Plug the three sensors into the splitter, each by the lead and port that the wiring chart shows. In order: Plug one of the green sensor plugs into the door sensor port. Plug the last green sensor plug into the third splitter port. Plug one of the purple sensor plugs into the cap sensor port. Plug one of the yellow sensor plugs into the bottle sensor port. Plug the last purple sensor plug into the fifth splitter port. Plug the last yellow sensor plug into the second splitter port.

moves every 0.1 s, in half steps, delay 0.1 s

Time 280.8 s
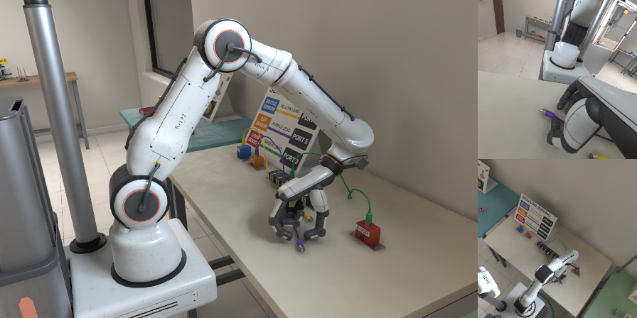C520 R532629450492595468401491496012t524543655i524591657m509561605r486557593l470556584e492510448

R499510498
hold
R497504499
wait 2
Rt499502501i500496500
Rt499504501i501494500
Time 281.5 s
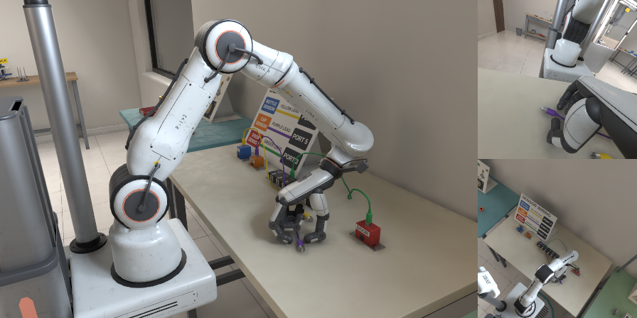C520 R533631450493595469400492496011t525543654i524591657m509561605r486557593l470556584e493510448

hold
Ri501494499
Rt499502500i500494499
Ri500495500
Rt499503500i500495500
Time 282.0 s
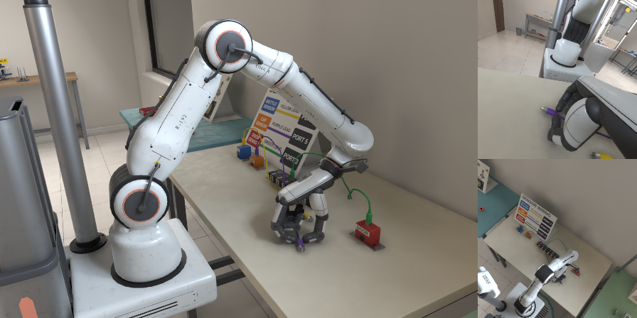C520 R533631450493595469400492496003t525548654i526582657m509561605r486557593l470556584e493510448

Rt500503501i501495500
Rt500503501i501495500
Rt500503501i501495500
Rt500503498i501496497
Rt501515493i503485491m500501497r500500497l501500497
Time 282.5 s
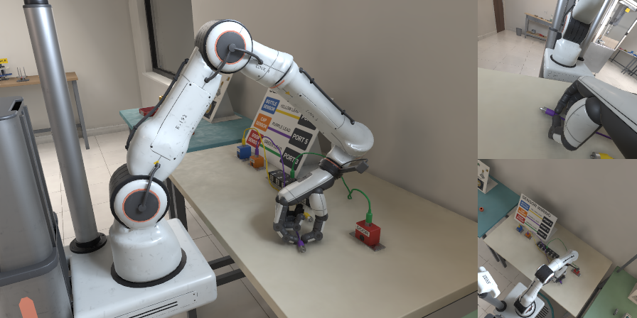C520 R533631450493595469400492496000t525551654i527576658m509561605r486557593l470556584e493510448

Rt503525487i505477484m500500495r500500496
Rt503526486i505476484r500500496l501501496
Rt503523488i504479486m500500495r500500496l501501496
Rt503520490i504482489m500500496r500500496
Rt503517492i503484491m500500496r500501496l500501497
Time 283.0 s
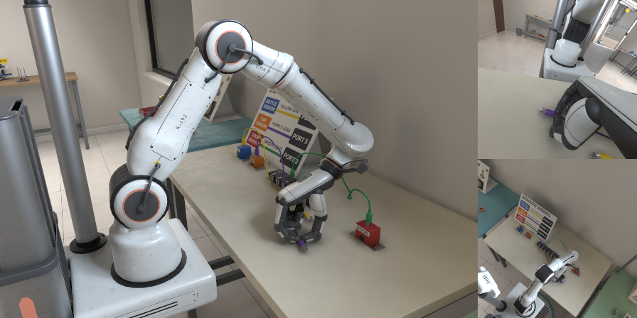C520 R532631450493595469400491496000t524554653i527573655m509562599r486557588l470556580e493510448

Rt502515493i502487492m500500496r500501496l500501497
Rt502512495i502489494m500501497r499501498
Rt501510496i501491495m500501500r499501500
R499496498t501507497i501494497m500500502l500500501
R499490498t501504499i501496499m500500503r500500502l500499502
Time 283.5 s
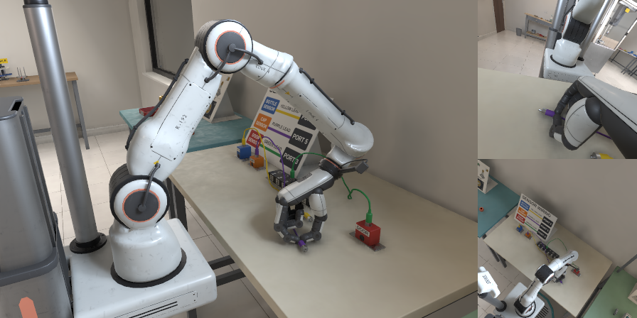C520 R532631450493595469400491496000t524554654i527573656m509562594r486558584l470558576e493510448

R499480498t501504499i501497499m499500504r500500503l501499503
R498468501i500496498r500500503l501499503
R499464503508502497500m500500502
R501464504515506494500
R500460507523510491500
